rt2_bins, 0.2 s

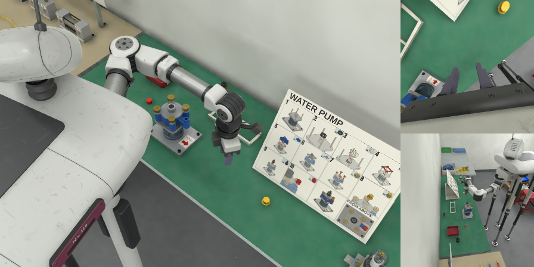R 537 -225 129, -1 2 -100, -74 -67 -1, 38. Base. Camera -206 -543 1250, 55 30 -78, 47 -88 -1

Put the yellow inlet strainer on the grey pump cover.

0 123 87 114 128 128 128 166 128 128 128
